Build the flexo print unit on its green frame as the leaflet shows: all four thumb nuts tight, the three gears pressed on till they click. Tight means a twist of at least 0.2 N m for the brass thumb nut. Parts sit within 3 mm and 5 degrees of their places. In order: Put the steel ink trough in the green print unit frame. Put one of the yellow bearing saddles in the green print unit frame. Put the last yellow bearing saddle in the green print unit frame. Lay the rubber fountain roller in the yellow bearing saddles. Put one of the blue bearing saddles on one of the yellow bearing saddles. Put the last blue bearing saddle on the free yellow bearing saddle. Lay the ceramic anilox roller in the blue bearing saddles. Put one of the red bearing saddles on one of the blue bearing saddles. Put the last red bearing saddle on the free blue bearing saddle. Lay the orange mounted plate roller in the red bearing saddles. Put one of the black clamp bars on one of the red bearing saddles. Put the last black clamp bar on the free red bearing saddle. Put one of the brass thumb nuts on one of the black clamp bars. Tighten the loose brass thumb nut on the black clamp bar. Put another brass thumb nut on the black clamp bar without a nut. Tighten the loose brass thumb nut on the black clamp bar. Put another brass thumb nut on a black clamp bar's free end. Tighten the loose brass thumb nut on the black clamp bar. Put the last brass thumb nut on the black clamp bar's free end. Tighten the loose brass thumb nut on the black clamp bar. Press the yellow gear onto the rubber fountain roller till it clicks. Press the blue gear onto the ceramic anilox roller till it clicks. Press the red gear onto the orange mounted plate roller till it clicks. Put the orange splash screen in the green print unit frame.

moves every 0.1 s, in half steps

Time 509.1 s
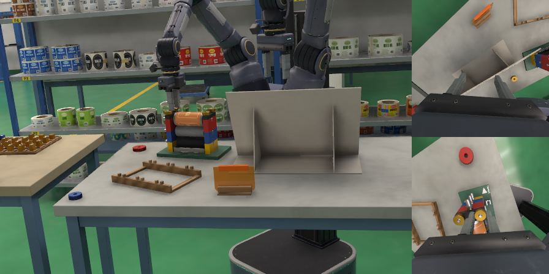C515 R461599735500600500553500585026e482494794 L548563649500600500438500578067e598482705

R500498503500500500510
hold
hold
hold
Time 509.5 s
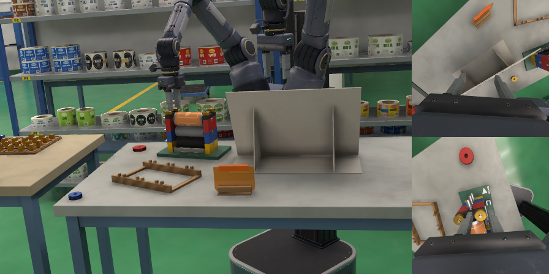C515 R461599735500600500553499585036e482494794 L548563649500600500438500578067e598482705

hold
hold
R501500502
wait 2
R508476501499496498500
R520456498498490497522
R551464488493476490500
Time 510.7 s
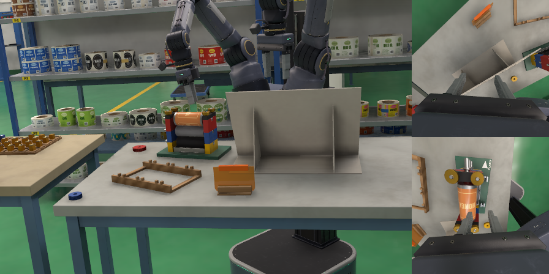C515 R483593729519598497519500598036e482493796 L548563649500600500438500578067e598482705

R617498478498442470500
R616504480502444469500e475542449
R616514480504444468500
R613536483508444470500
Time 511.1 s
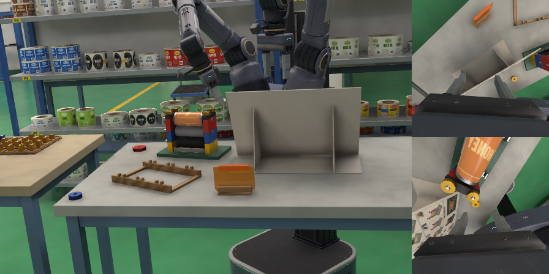C515 R508595724540591510475500597058e478501786 L548563649500600500438500578067e598482705

R604560484510446473500
R589586487509454479500
R570602491507464483500
R551606495506474488500
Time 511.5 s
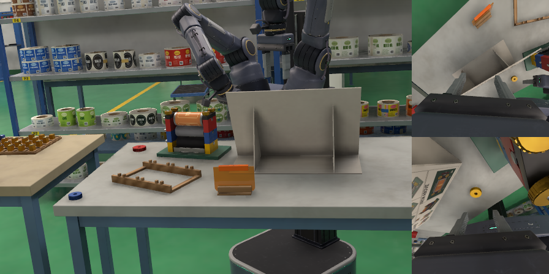C515 R527612721547582532444500583058e479520764 L548563648500600500438500578067e598482705

R536600499504484492500
R520576500502490496500e504566465
R510552503500494497500
R504526502
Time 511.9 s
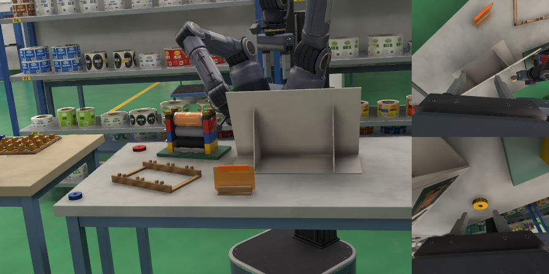C515 R533629720547579539436500577058e480535754 L548563649500600500438500578067e598482705

R501506502500500500500
hold
hold
hold
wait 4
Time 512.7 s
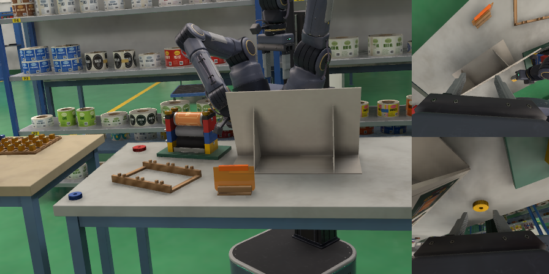C515 R533630720547579539436500577058e481536754 L548563649500600500438500578067e598482705

R509518513500500500497
R519538523
R522540524500502500507
R518530519
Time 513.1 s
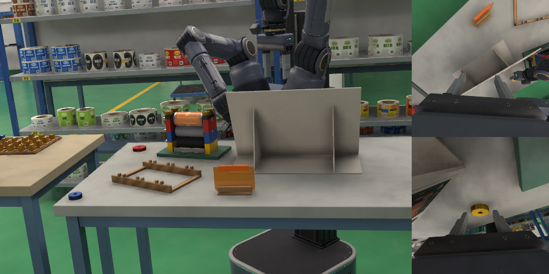C515 R536636723548579540436500577058e481538753 L548563649500600500438500578067e598482705

R511516512498500501500
hold
hold
R500498503500500500460
R500498503500500500460
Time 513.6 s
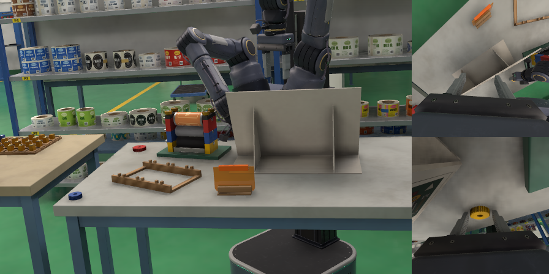C515 R537638725547579539436500577055e481539752 L548563649500600500438500578067e598482705

R500500503500500500460
hold
R500500503500500500460
R501498502500500500490
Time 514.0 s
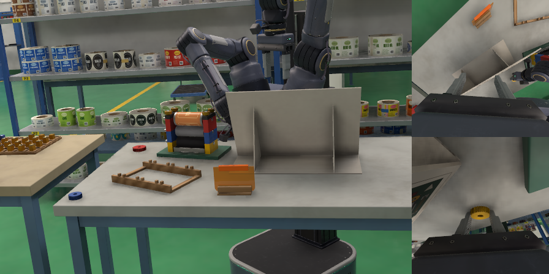C515 R537639725547579539436500577041e481539752 L548563649500600500438500578067e598482705

R501498502500500500490
R501498502500500500490
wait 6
R495470503498498501500
R489438505495494503500
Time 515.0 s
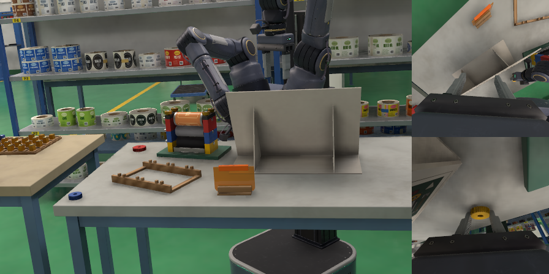C515 R537636725547579539436500577041e481537753 L548563648500600500438500578067e598482705

R476408505493486507500
R463392507491480511500
R457382509487476512500e503412549
R453380509485474513500e504416556
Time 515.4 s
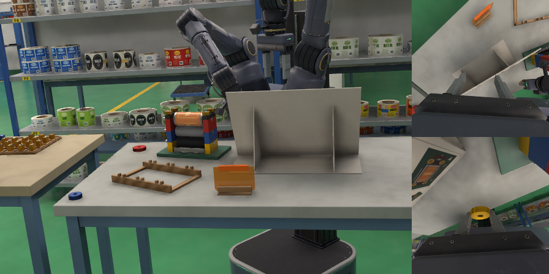C515 R530614725536585538426501567041e482519761 L548563649500600500438500578067e598482705

R447380508483470514500e507420561
R441382508481466514500
R431394510476460515500
R421408510470456517500
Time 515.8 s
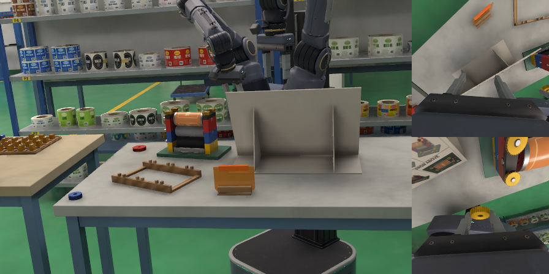C515 R517590727517594531411501546041e484502776 L548563649500600500438500578067e598482705

R417434508466454514500
R416456506464450511500
R413476506461448508500
R419490507462450505500
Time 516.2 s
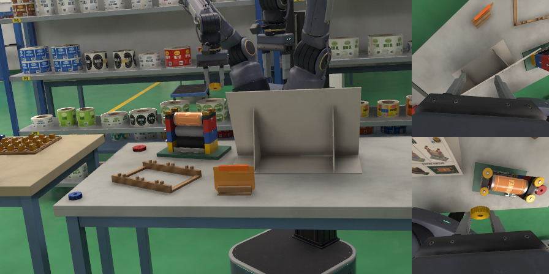C515 R499579728502600508401501512041e481494795 L548563649500600500438500578067e598482705

R420496506461452501500
R423496506460452496500e465510589
R423498506463450492500
R424498508463450490500
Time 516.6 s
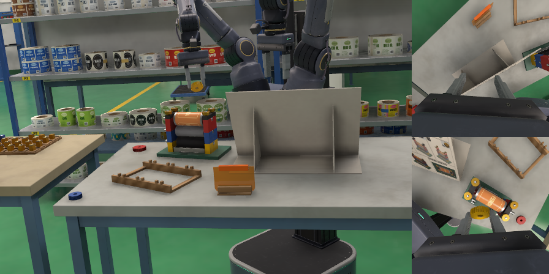C515 R481579729506598480403501475041e475495814 L548563649500600500438500578067e598482705

R427496508463450487500
R428496510464450484500
R429496511466450480500
R429496511468450476500
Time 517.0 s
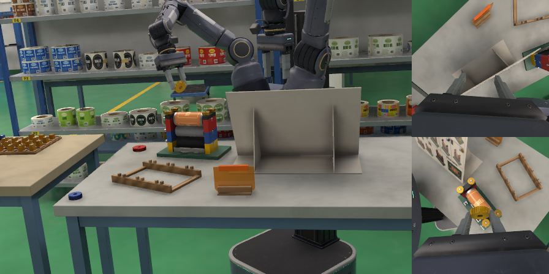C515 R466578730529588462419501441041e463509828 L548563649500600500438500578067e598482705

R432504512471450474500
R434518515476450473500
R440548516477452472500
R444578515481458474500e456634445
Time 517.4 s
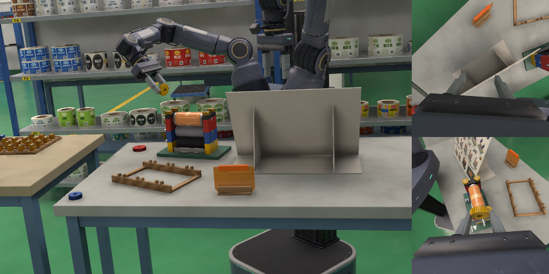C515 R451583733560571462446500416041e450534826 L548563649500600500438500578067e598482705

R461606511488468479500
R479620508493480487500
R494616505499490496500
R500604503
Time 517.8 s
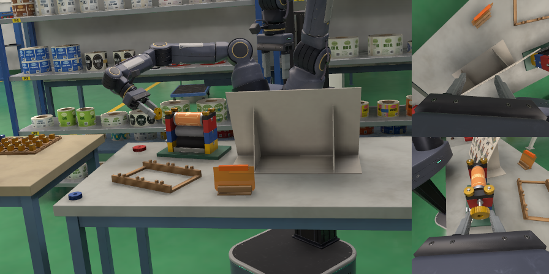C515 R444607735573561469461500408041e446556817 L548563649500600500438500578067e598482705

R502576499
R501554502
R501526502
R501508502
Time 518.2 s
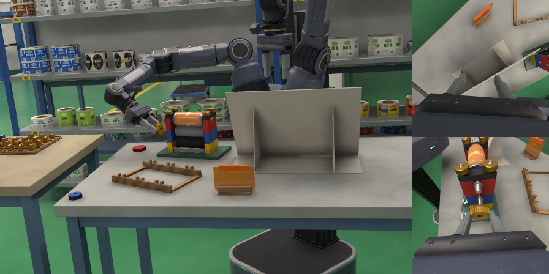C515 R444619735573561469461500408041e446562815 L548563649500600500438500578067e598482705

hold
R503498500
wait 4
R503498500
hold
hold
hold
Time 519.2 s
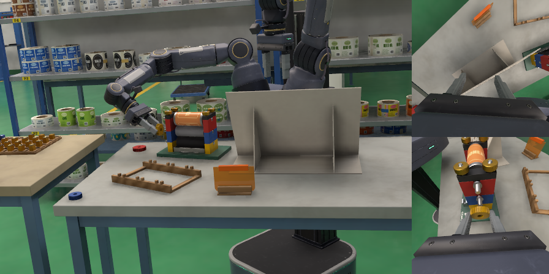C515 R445619735572562469461500408041e446562815 L548563649500600500438500578067e598482705

R504514499
R506532498
R508540497
R508538497498500501500
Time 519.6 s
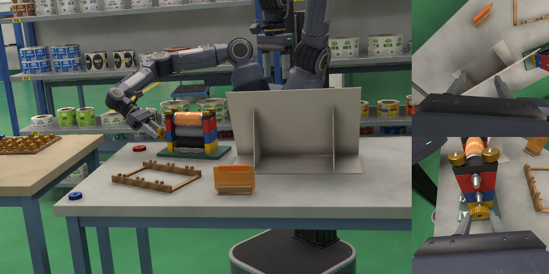C515 R445625734573561469461501408041e446565814 L548563649500600500438500578067e598482705

R512532496
R513522498
R510512497
hold
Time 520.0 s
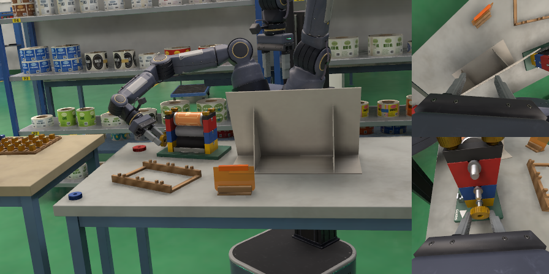C515 R447630733572562469461500408041e446568814 L548563649500600500438500578067e598482705

R501498502
hold
hold
R506498498
R510498497
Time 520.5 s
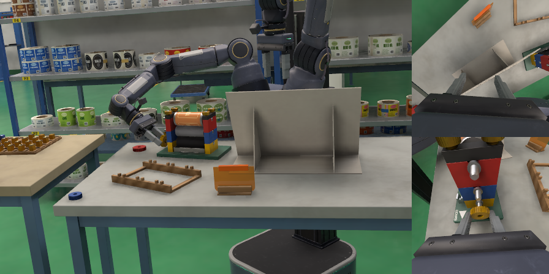C515 R448630733572562469461500408041e446568814 L548563649500600500438500578067e598482705

R513498498
R513498498
R512498496e501508502
R512498496
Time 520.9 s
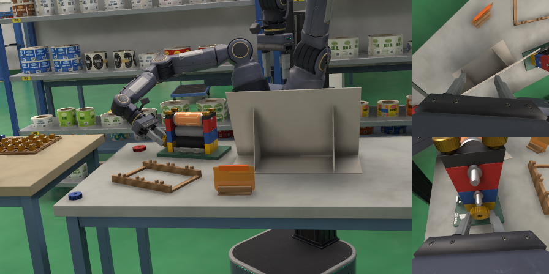C515 R450630732572562469461500408041e446569814 L548563649500600500438500578067e598482705

R512498496
R512498496
R512498496
R509498499
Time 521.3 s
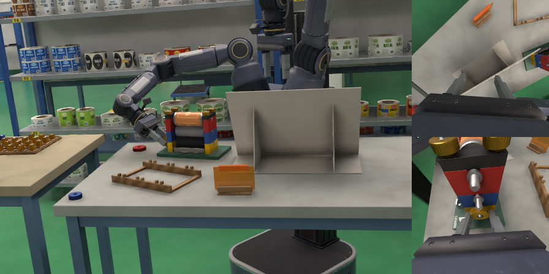C515 R452630731572562469461500408041e446569815 L548563649500600500438500578067e598482705

R507498500
hold
hold
R503498500
hold
R501498502
R500498503
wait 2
R498498501502500499514
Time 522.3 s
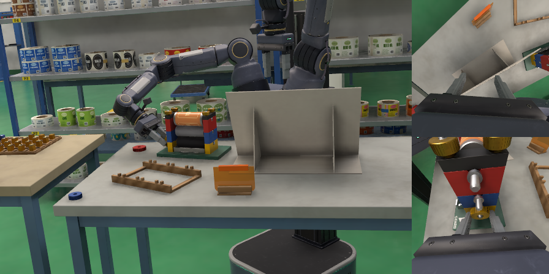C515 R453630731572562469461500408041e446569815 L548563649500600500438500578067e598482705

R498498501502500499509
R501498502
hold
hold
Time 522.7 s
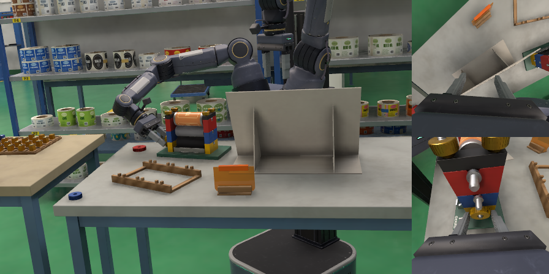C515 R452630731573561469460501408050e446569814 L548563649500600500438500578067e598482705

hold
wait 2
R481482508500498503500
R461466514500496507504
R447470506505490521500
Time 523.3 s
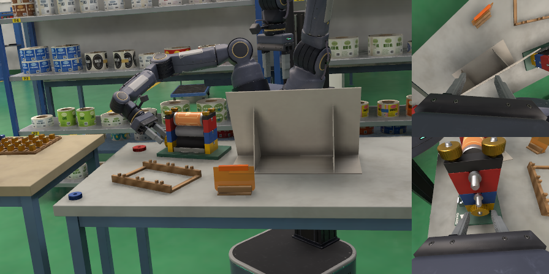C515 R448627733572563470462500408050e446566814 L548563649500600500438500578067e598482705

R443482492512484533500
R436488479515480546500
R428488475516476553500
R427488474514474557500
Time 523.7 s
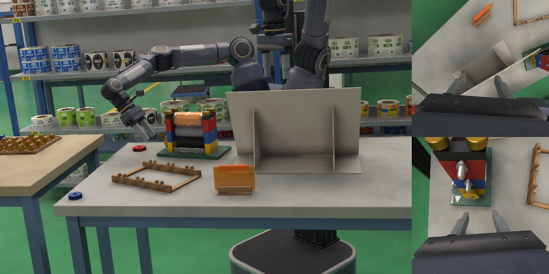C515 R434624729552584487475500403054e448556800 L548563649500600500438500578067e598482705

R425486475512474558500
R428486475508476556500
R440488479504480546500
R454490484503486535500
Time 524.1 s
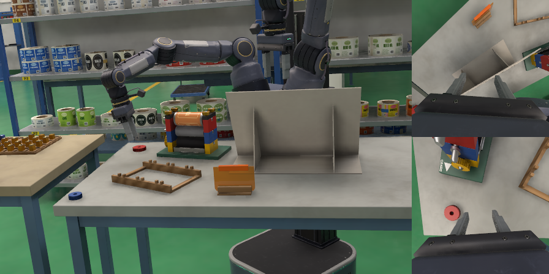C515 R419621724517598499493500400054e451548789 L548563649500600500438500578067e598482705

R467492489501490526500
R484496494
hold
hold
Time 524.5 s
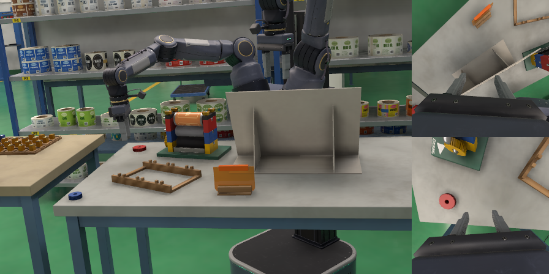C515 R415620722506600500497500400054e452546787 L548563649500600500438500578067e598482705

hold
B503499504
B510496516
B520491533
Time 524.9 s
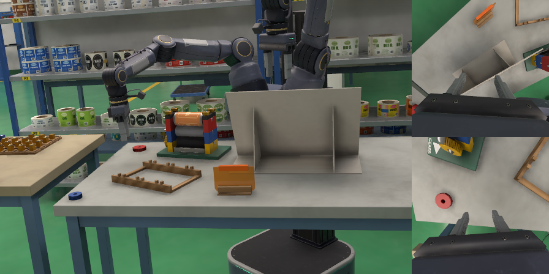C515 R414620717506600500500500400054e451546785 L550563647500600500435500576067e598482705

B531487549
B539485560
B541485565
B542485567
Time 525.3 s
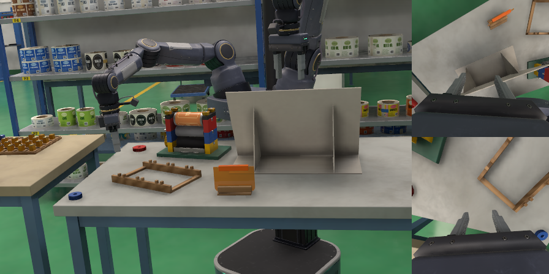C515 R413621683506600501519500402054e438546758 L558563639500600500423500564067e596482705

B539485562
B534487553
B523491538
B513495522
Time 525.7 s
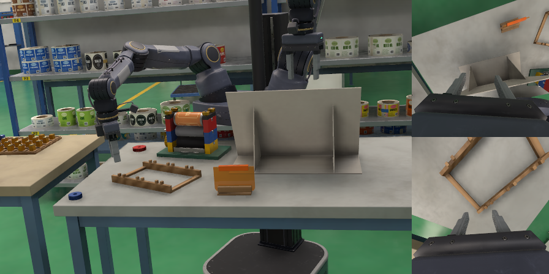C515 R416621657506600502532500405054e429546733 L566563634500600500415500552067e595482705

hold
hold
hold
hold
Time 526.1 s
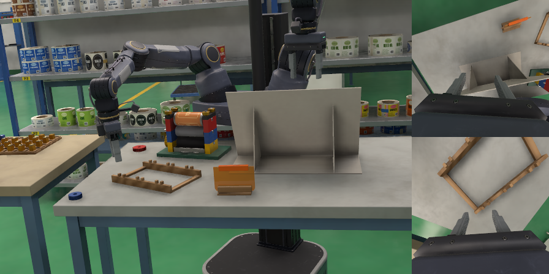C515 R417620656506600502533500405054e429546731 L567563634500600500414500552067e595482705

hold
hold
hold
R485506489495494513500
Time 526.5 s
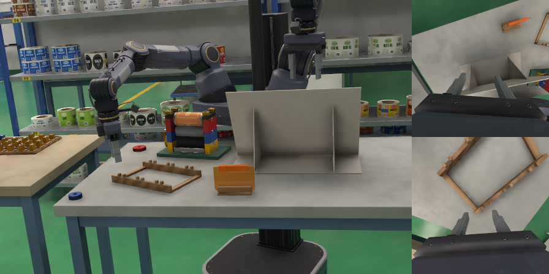C515 R416621656505600502533500406054e429546730 L567563634500600500414500552067e595482705

R467514472488486528500
R453522455483480542500
R440524447477476551500
R436524442471476553500
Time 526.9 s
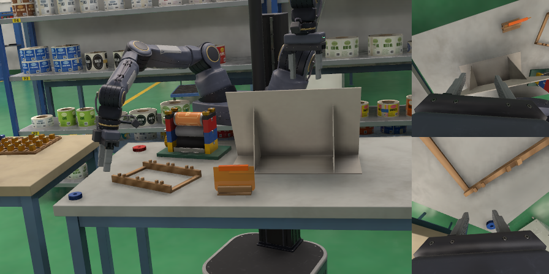C515 R405626645474596486547500412054e432546728 L567563634500600500414500552067e595482705

R437524439467474553500
R444520442468476548500e507514493
R451516449469478542500e505522489
R465510461476482532500
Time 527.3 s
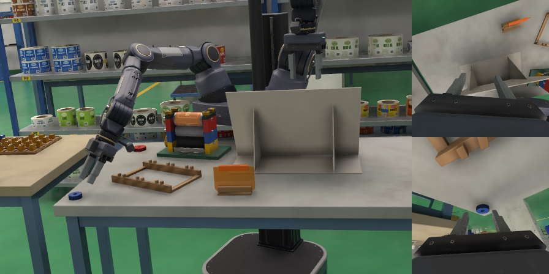C515 R393630634449577461561500421054e433548726 L567563634500600500414500552067e595482705

R477508475484488522500
R489502488491494511500
hold
hold
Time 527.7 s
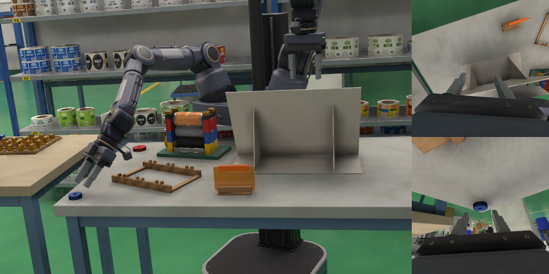C515 R391631631446571455564500423054e434550725 L567563634500600500414500552067e595482705

R500498503
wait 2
R489516491499500498496
R476534480
R473536480
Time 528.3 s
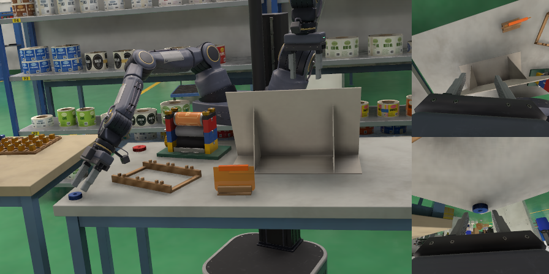C515 R389635629446571455564500423053e435556723 L567563634500600500414500552067e595482705

R480526485498500501507
R490512493
hold
hold
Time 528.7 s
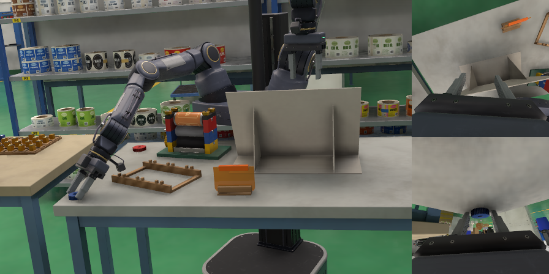C515 R386639626446571454564500423050e437563721 L567563634500600500414500552067e595482705

R500496503500500500460
R500498503500500500460
R500498503500500500460
hold
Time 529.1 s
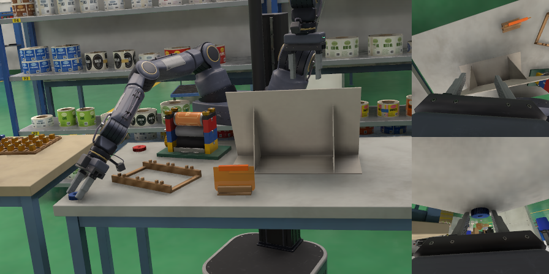C515 R386638626446571454564500423050e438563721 L567563634500600500414500552067e595482705

R502498503
R502498503500500500460
hold
hold
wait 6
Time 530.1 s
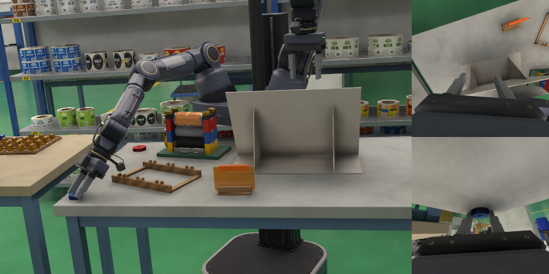C515 R386638626446571454564500423037e438563721 L567563634500600500414500552067e595482705

R507476517502504496500
R516456536507510490500
R530456572516518478500
R547472604523526466500e463426544
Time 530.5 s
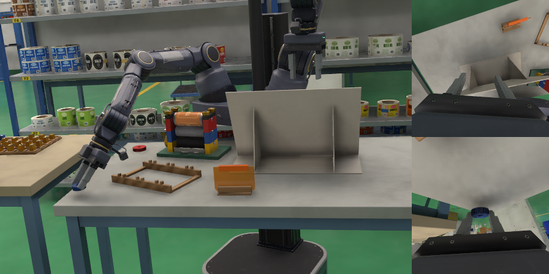C515 R389632634449577463559499419037e433552725 L567563634500600500414500552067e595482705

R557476621525532460500e461432555
R564476631525536455500e462438560
R568476633522536452500e460448568
R567476631521536450500
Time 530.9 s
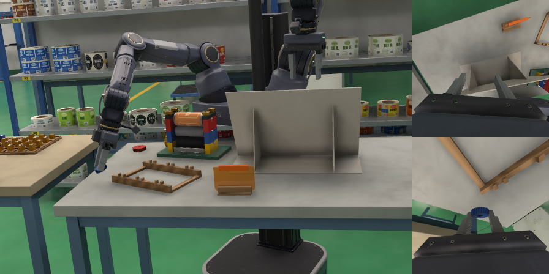C515 R402627660470594487537498407037e425537739 L567563634500600500414500552067e595482705

R568474629518536450500
R571472629514536448500
R572472628510536446500
R571470626506536447500e466480613
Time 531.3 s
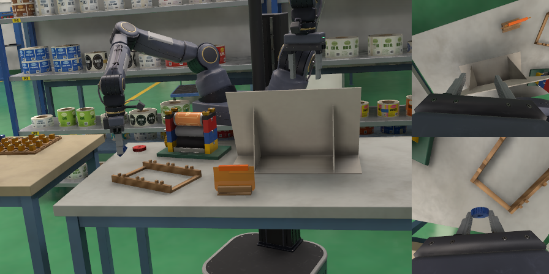C515 R417622687504600500511499401037e418528758 L567563634500600500414500552067e595482705

R573468625503536446500
R571468619499534447500
R570466617496536446500
R570464617492536447500
